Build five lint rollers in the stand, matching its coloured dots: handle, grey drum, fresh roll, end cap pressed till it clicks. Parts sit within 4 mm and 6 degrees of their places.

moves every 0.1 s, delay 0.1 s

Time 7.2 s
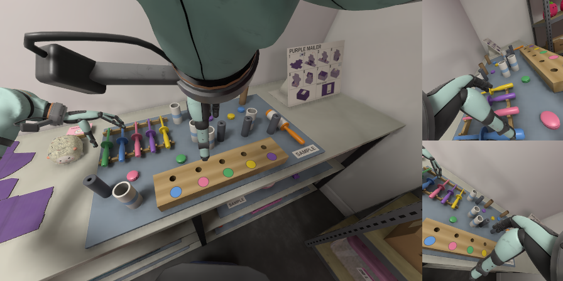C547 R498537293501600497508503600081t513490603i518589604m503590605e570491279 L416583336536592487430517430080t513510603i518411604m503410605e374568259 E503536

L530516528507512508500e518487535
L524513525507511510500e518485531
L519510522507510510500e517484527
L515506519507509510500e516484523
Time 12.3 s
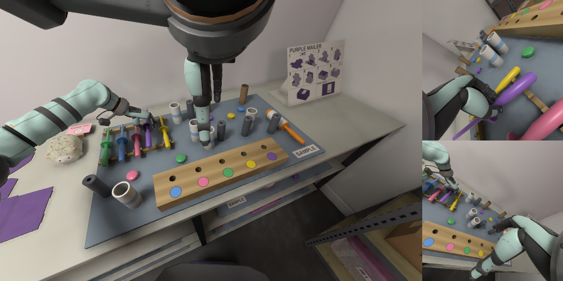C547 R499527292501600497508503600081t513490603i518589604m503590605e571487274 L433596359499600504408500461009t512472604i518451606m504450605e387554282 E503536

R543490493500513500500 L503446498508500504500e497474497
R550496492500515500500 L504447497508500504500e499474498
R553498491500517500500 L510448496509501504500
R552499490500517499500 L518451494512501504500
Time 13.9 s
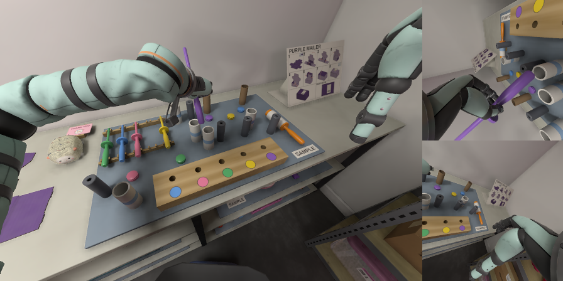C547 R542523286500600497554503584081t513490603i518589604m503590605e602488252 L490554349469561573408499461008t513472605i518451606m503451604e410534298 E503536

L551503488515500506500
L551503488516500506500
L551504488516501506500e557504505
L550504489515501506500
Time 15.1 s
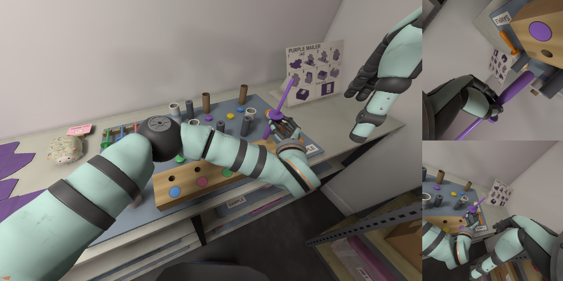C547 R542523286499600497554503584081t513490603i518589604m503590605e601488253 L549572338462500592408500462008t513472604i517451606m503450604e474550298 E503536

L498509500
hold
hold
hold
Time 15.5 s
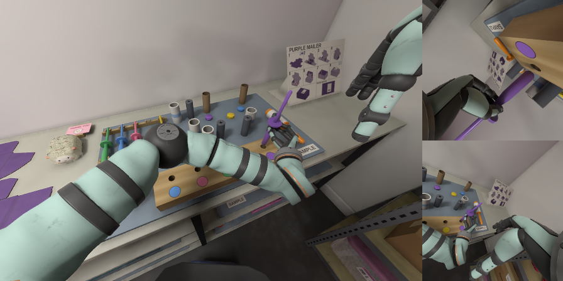C547 R542522286499600497554503584081t513490603i518589604m503590605e601488252 L549578338462500592408499462008t513472604i517451606m503450604e476552297 E503536

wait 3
R498497499 L497499499
R497497498
L498498499
hold
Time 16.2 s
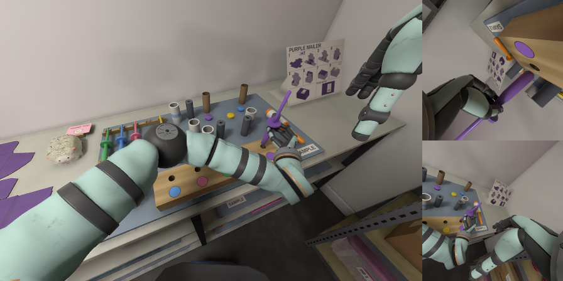C547 R542522286499600497554503584081t513490603i518589604m503590605e601488252 L549578338462500592408499462008t513472604i517451606m503450604e475552297 E503536

hold
L499499500499500499500
L498501501497500497500
L498502501496500497500
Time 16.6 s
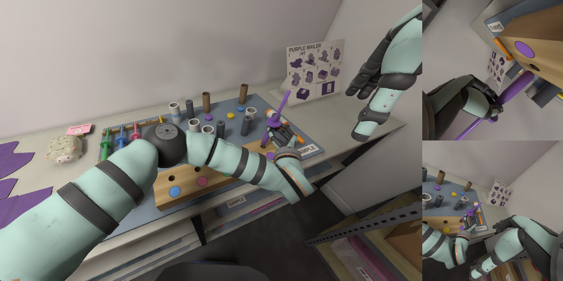C547 R542522286499600497554503584081t513490603i518589604m503590605e601488252 L549578338462502592408500462008t513472604i517451606m503450604e475552297 E503536

L498503500497500498500
L498504499
L499504499
L499506499
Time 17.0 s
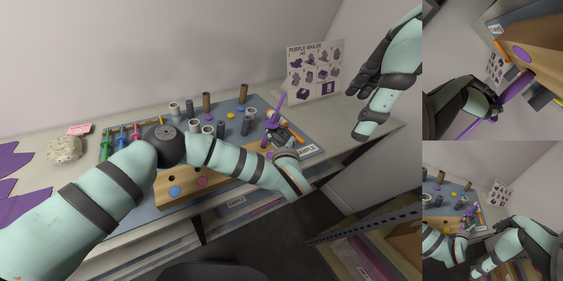C547 R542522286499600497554503584081t513490603i518589604m503590605e601488252 L549580339462506592408501462008t513472604i517451606m503450604e474553297 E503536

L499509499
L499515499t501487496m500503499
L499519499
L499516499
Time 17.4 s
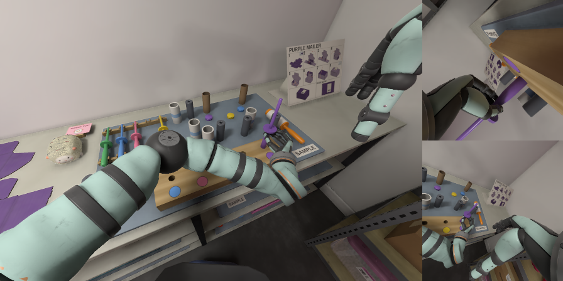C547 R542522286499600497554503584081t513490603i518589604m503590605e601488252 L549587339462506592408501461008t512472605i517451606m503450604e475556297 E503536

L499511499
L499505499
hold
hold
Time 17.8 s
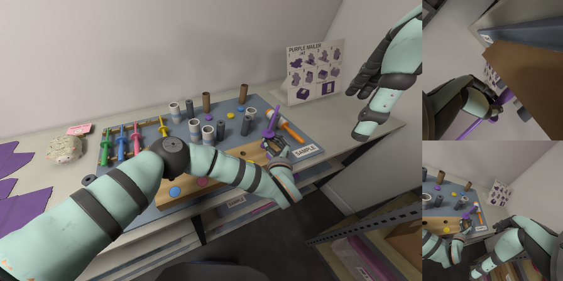C547 R542522286499600497554503584081t513490603i518589604m503590605e601488252 L549591339462506592408501462009t512472605i517451606m503450604e476560296 E503536

Lt501490497i500509497m500502499
L499498499t500496499i500503499m500501500
Lt500501500i500499500m500499500
L500498497t500501500i500499500m500498500
L502498492t500502500i500498500m500498500
L504497486t500502500i500498500m500497500
L505491483t500505499i500493499m500494500
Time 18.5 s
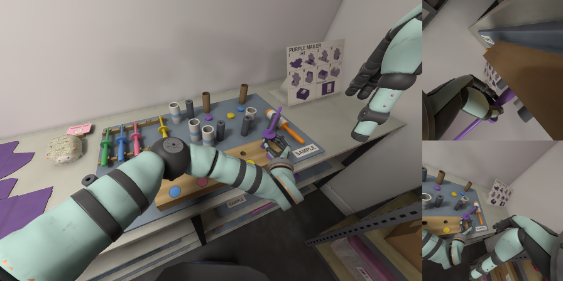C547 R542522286499600497554503584081t513490603i518589604m503590605e601488252 L549591337462506592408501462013t512474605i517449606m503448605e476560295 E503536

L506484482499500499500t501506499i500492499m500493500
L504472488496500498500t501504500m500496501
L499462495494500497500i501497500
L489461498492500496500m500499500e485481511
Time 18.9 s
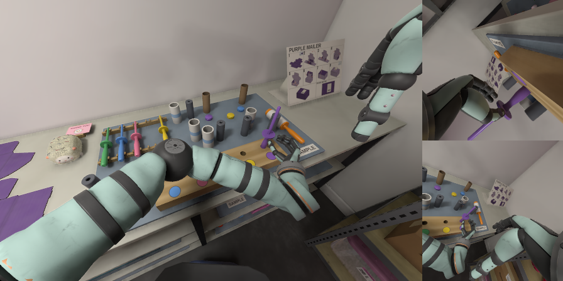C547 R542522286499600497554503584081t513490603i518589604m503590605e601488252 L552584331462509592408501462025t513479604i517442605m503442605e477559295 E503536

L479465498490500496500
L468474497487500495500
L459483497485500494500i500501500
L460490497486500494500e461503511
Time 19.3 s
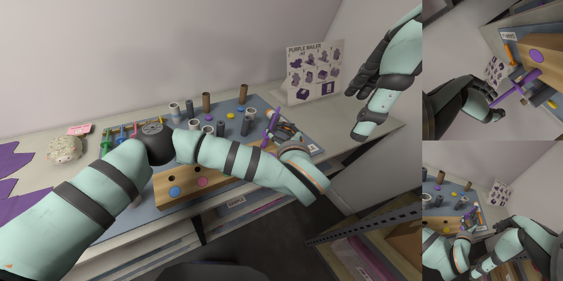C547 R542522286499600497554503584081t513490603i518589604m503590605e601488252 L544571330464527589407501462026t513480605i518441605m503441605e467554301 E503536

L466496497489499495500e468502507
L474499498492499497500
L479500498494499498500
L472499500491499497500
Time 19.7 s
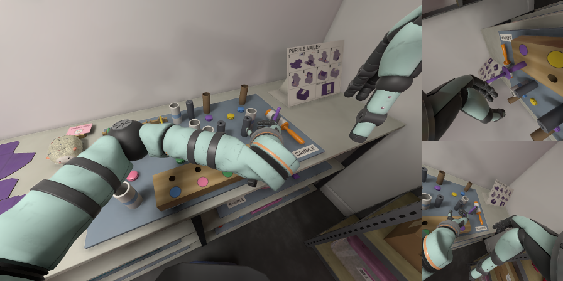C547 R542522286499600497554503584081t513490603i518589604m503590605e602488253 L530569329467544583407501462026t513480605i518442605m503441605e453556304 E503536

L462499502488499495500
L454500506485500494500
R498498499 L450500510483500494500
L449499514483499493500
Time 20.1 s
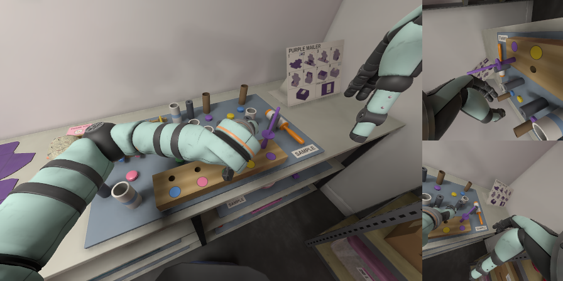C547 R542522286499600497554503584081t513490603i518589604m503590605e601488252 L514570330470560574407501462026t513480605i518442605m503441605e435558305 E503536

L450499517483499493500
L451499521483500494500
L452499524483500494500
L453499526483500493500
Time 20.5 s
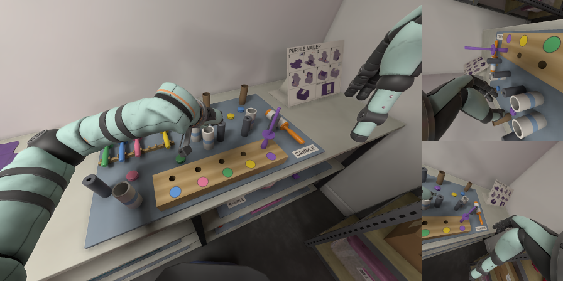C547 R542522286499600497554503584081t513490603i518589604m503590605e602488252 L493571337478580555407500462026t513480605i518442605m503441605e412558299 E503536

L454499528483500493500
L454500529484499493500
L454502529484499494500
L455506529484500494500
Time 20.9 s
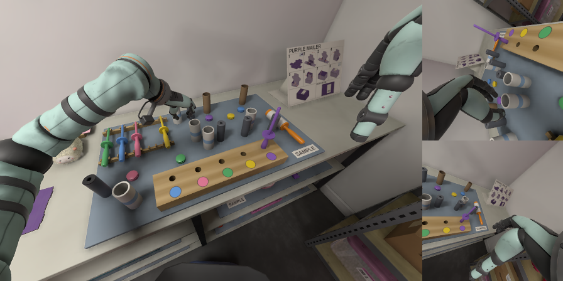C547 R542522286500600497554503584081t513490603i518589604m503590605e602488252 L472572349488594532408501462026t513480605i518442605m503441605e399557292 E503536

L457512528484500494500
L461521525486500495500
L467530521488500496500
L477538514491500497500
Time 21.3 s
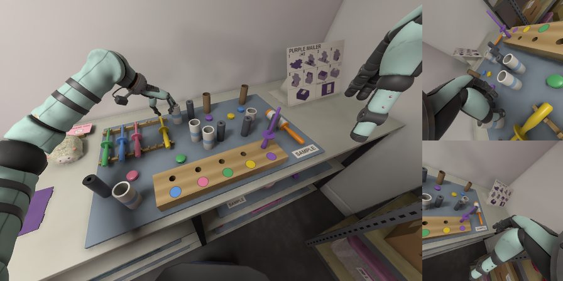C547 R542522286500600497554503584081t513490603i518589604m503590605e602488252 L453578361497600508407501462026t513480605i518442605m503441605e398558291 E503536

L487540507495500499500
L494531502
L499520500
L501509499
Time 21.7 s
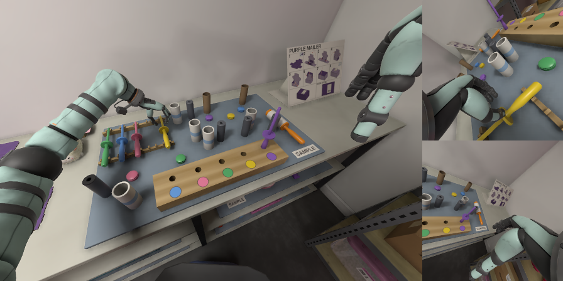C547 R542522286500600497554503584081t513490603i518589604m503590605e602488252 L446595365501600499407500462026t513480605i518442605m503441605e401564291 E503536

hold
L501499498500500500500
hold
L500498499
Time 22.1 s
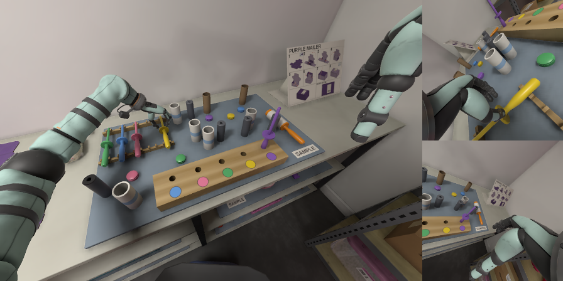C547 R542522286500600497554503584081t513490603i518589604m503590605e602488252 L446598365500600499407500462026t513480605i518442605m503441605e401566291 E503536

hold
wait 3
L502498498
hold
hold
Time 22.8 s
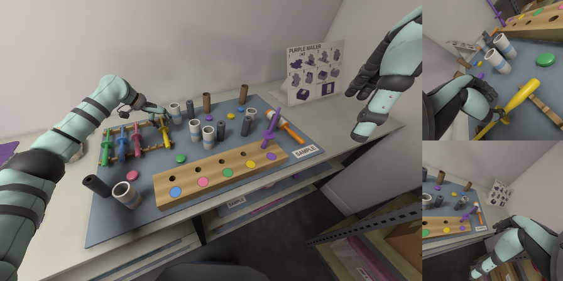C547 R542522286500600497554503584081t513490603i518589604m503590605e602488252 L446597365500600499407500462026t513480605i518442605m503441605e401566291 E503536

hold
L501504498501500500500
L502510498502500500500
L502514498502500501500
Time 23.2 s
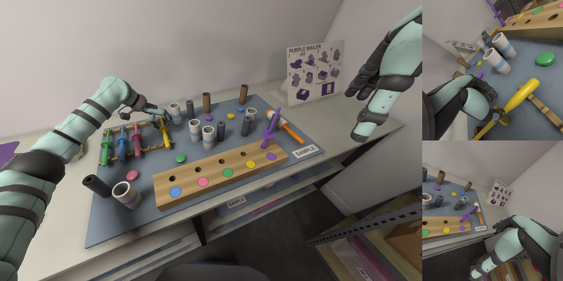C547 R542522286500600497554503584081t513490603i518589604m503590605e602488252 L447599365500600500407500462026t513480605i518442605m503441605e401567291 E503536

L501516498
L501515499
L500511499t500497500i500503500m500502500
L500506499t500495500i500505500m500504500
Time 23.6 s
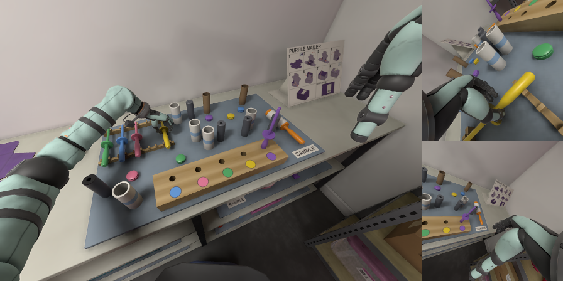C547 R542522286500600497554503584081t513490603i518589604m503590605e602488252 L447606365500600501407500462025t513480605i518442605m503441605e401571290 E503536

Lt500495500i500505500m500504500
Lt500495500i500505500m500504500
Lt500495500i500505500m500504500
Lt500501500i500505500m500504501
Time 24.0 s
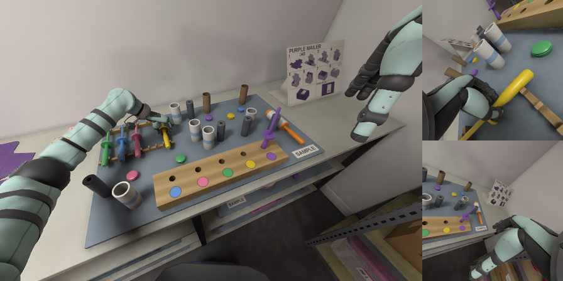C547 R542522286500600497554503584081t513490603i518589604m503590605e602488252 L447608365499600501407500462015t513475605i518448605m503446605e401572290 E503536

Lt500501500i500505500m500504501
L501497499m500505500
L501491498t500494499i500502499m500501499
L500482498t501488497i500504498m500501498
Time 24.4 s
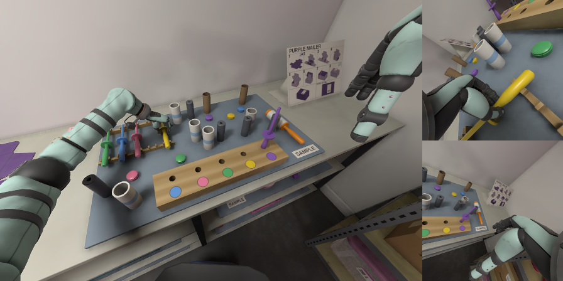C547 R542522286500600497554503584081t513490603i518589604m503590605e602488252 L447607365500600501407500462012t513476605i518452606m503451606e401571290 E503536

L500469499502499501500t501490497i500503498m500499499
L500458498504499502500t501492498i499504498m500501499
L501451497507499503500i499506498
L501447497508499505500t501492498i499508498m501503499
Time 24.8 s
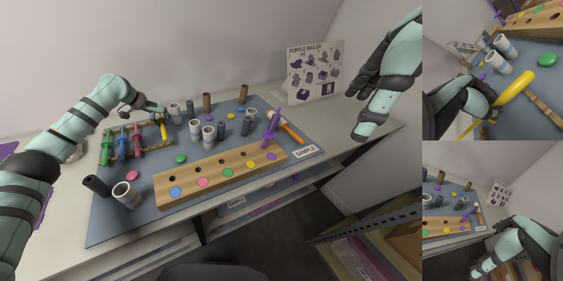C547 R542522286500600497554503584081t513490603i518589604m503590605e602488252 L447593365497600506408500461010t513473604i518450605m503450605e399566290 E503536

L501445497509498505500t501491497
L503445497510498505500t501490497i500508497
L510448494511498506500t501489497i500509497m500503499
L518452491513498507500t501488497
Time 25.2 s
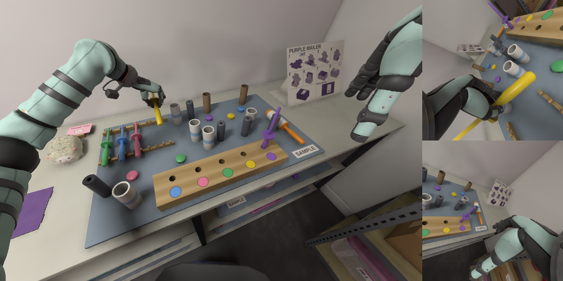C547 R542522286500600497554503584081t513490603i518589604m503590605e602488252 L448569364489597520409498458009t513473604i518451605m504450604e396554290 E503536

L525461487515498509500t502487496i499510497m500504499
L532472484515498509500i499510496e508490506
L537482482516498508500e513495509
L541489481516498508500
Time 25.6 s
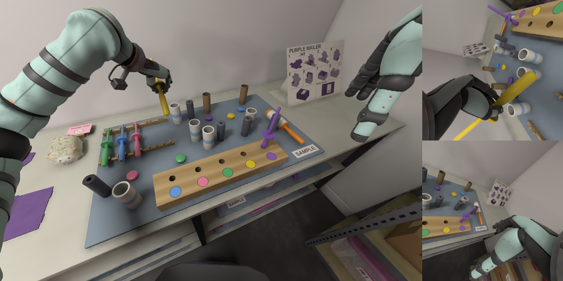C547 R542522286500600497554503584081t513490603i518589604m503590605e602488252 L460554360475588541411496455009t513473605i519452606m504451605e397546292 E503536

L542496480516497509500
L545500479516497509500
L546502479515498508500
L546503479515498508500
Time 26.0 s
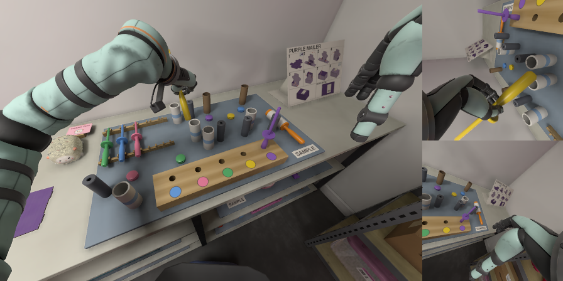C547 R542522286500600497554503584081t513490603i518589604m503590605e602488252 L478553352462571559414496450009t513473605i519452605m504451605e406544297 E503536

L545503479516498509500
L545503479516498509500
L545504479516497509500
L545504480516497509500
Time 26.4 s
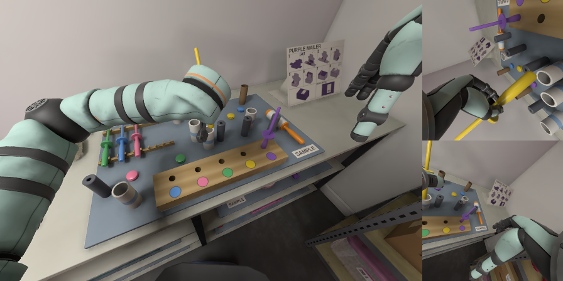C547 R542522286500600497554503584081t513490603i518589604m503590605e602488252 L498554344451549572416497446009t513473605i519452605m504451605e425542304 E503536

L545507480516498509500
L544511479516498509500
L542519480515498508500t503486495
L538528482514498507500
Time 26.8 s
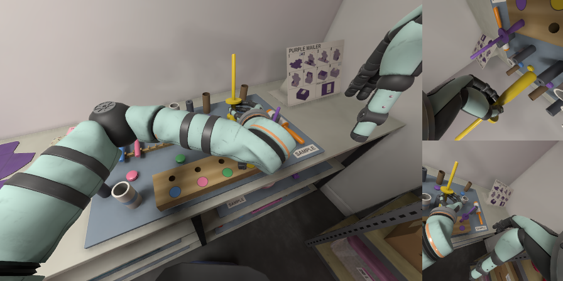C547 R542522286500600497554503584081t513490603i518589604m503590605e601488252 L518558335443522579419499442009t513473605i519452605m504451605e450545305 E503536

L528535487510499506500
L516538491506500504500
L506531495503500501500e511514494
L500521498501500500500e505506497
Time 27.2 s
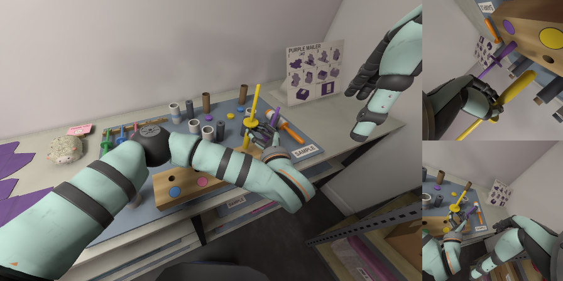C547 R542522286499600497554503584081t513490603i518589604m503590605e601488252 L529573331440507580420501440009t513472604i519452605m504451605e466556301 E503536

L499510499
hold
hold
hold
hold
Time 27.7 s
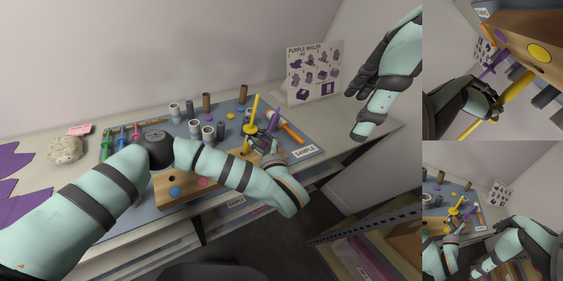C547 R542522286499600497554503584081t513490603i518589604m503590605e601488253 L529578331440506580420501440009t513472604i519452605m504451605e468558300 E503536

hold
hold
L497498499
hold
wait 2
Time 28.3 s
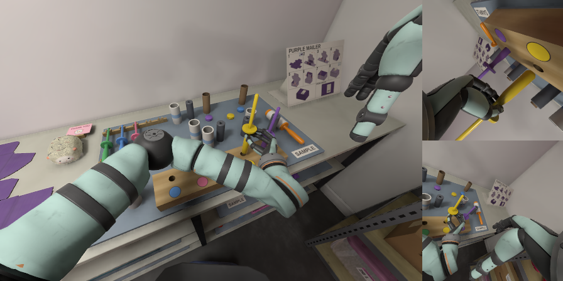C547 R542522286499600497554503584081t513490603i518589604m503590605e601488253 L529577331440506580420501440009t513472604i519452605m504451605e467558300 E503536

L498501498502500500500
L497504498504500500500
L497505498503500500500
L498505498502500500500
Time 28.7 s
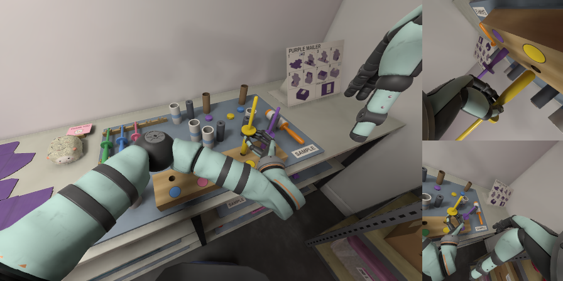C547 R542522286499600497554503584081t513490603i518589604m503590605e601488253 L528579331440504580420503440009t513472604i519452605m504451605e467559300 E503536

L498505499
L499505499
L499507499
L499510499
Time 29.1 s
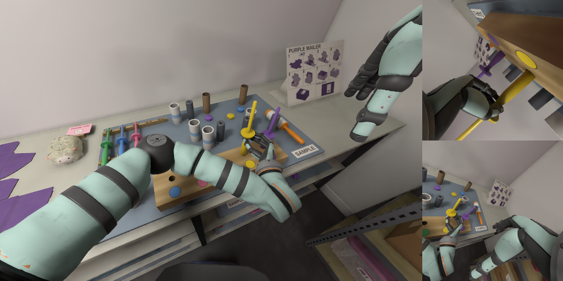C547 R542522286499600497554503584081t513490603i518589604m503590605e601488252 L528582331440502580420504440009t513472604i519452605m504451605e467561299 E503536

L499515499
L499519499
L499516499e503504498
L498510498e503501499
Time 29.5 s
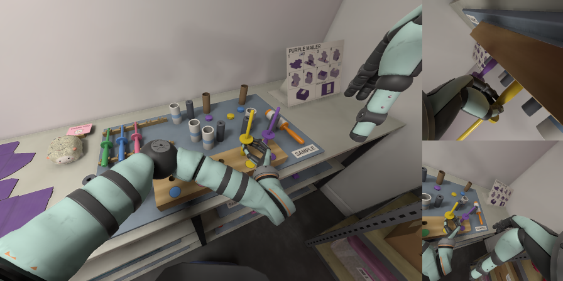C547 R542522286499600497554503584081t513490603i518589604m503590605e601488252 L528590331440502580420504440009t514472604i519451605m504451605e468565298 E503536

L498504499
L499500499
hold
hold
L499499499t502490497i499508497m500503499
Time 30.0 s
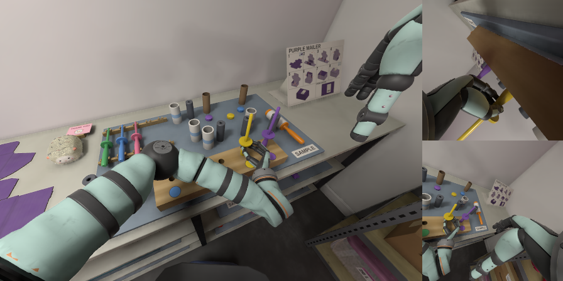C547 R542522286499600497554503584081t513490603i518589604m503590605e601488253 L528591331440502580420504440008t513472604i519451606m504451605e469565298 E503536

L500499498t501497499i499503499m500501499
Lt500501500i500499500m500499500
L500498497t500501500i500499500m500498500
L503498492t500501500i501498500m500498500
L507497488t500502500i500498500m500497500
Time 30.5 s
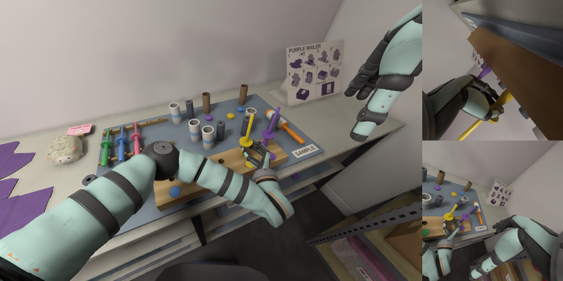C547 R542522286499600497554503584081t513490603i518589604m503590605e601488253 L529591330440503580420504440012t513474604i519450606m504450605e469566297 E503536

L510492485t500505500i500493500m500494500
L510485484t500505500i499492500m500493500
L505473489
L501460496e500485505
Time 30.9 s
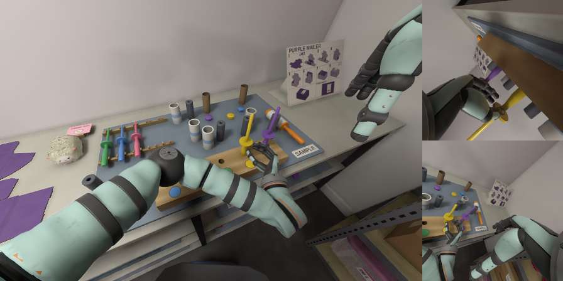C547 R542522286499600497554503584081t513490603i518589604m503590605e601488252 L533588324440503580420504440021t513478604i519444606m504444605e473568295 E503536

L499451499e499478507
L498447500e499477506
L498446499e500477505
L498447500e500475505
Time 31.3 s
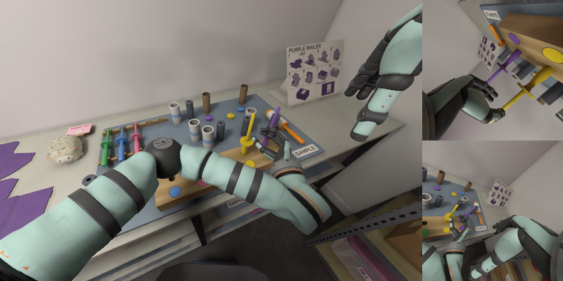C547 R542522286499600497554503584081t513490603i518589604m503590605e601488252 L533569324440503580420504440025t513479604i518441606m504441605e472561297 E503536

L492453505e494473507
L485461512
L475474522
L467486529
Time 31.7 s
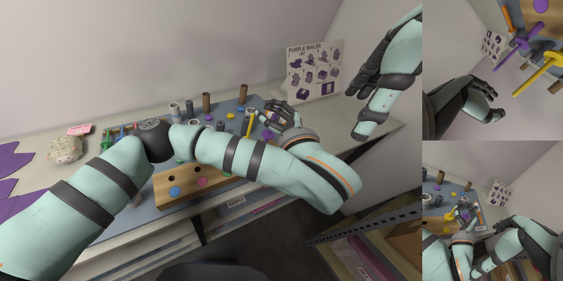C547 R542522286499600497554503584081t513490603i518589604m503590605e601488253 L530548327440503580420504440025t513479604i518441606m504441605e469550300 E503536

L464493532
L466497530e462479507
L475498522e473483503
L484499514
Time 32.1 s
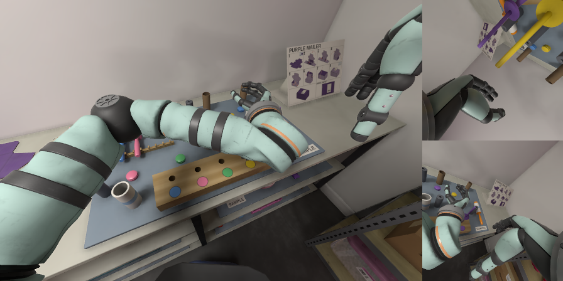C547 R542522286499600497554503584081t513490603i518589604m503590605e601488252 L516545340440502580420504440025t513479604i518441606m504441605e452540305 E503536

L492499506
hold
L499498499
hold
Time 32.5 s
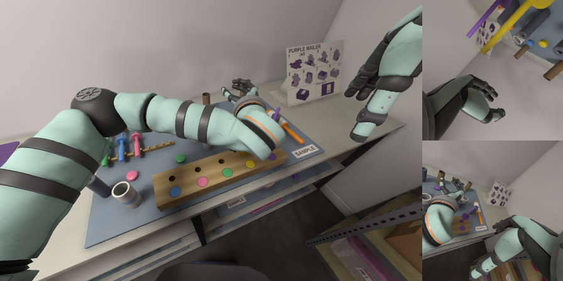C547 R542522286499600497554503584081t513490603i518589604m503590605e601488252 L512545345440503580420504440025t513479604i518441606m504441605e447538305 E503536

B499501500
B495505496
B487514490
B477524483
B469532477
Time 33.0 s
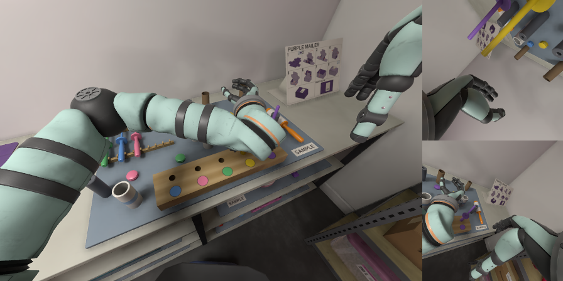C547 R542522286499600497554503584081t513490603i518589604m503590605e600487251 L511546344440503580420503440025t513479604i518441606m504441605e446538304 E503536

B464538473
L497498496 B461542470
B459543469
B460542470
